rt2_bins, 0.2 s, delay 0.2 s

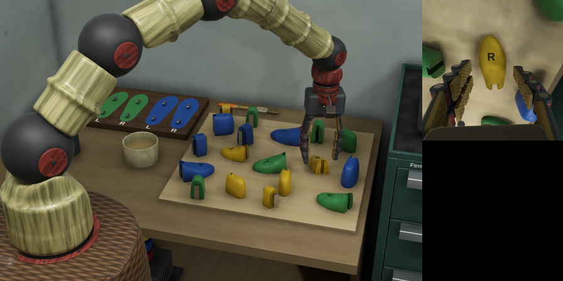R 625 -437 841, 0 1 -100, 33 -95 -1, 63. Base. Camera -886 -600 1822, 81 24 -53, 27 -96 -2

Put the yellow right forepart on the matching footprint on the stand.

0 128 128 125 128 128 128 133 128 128 128
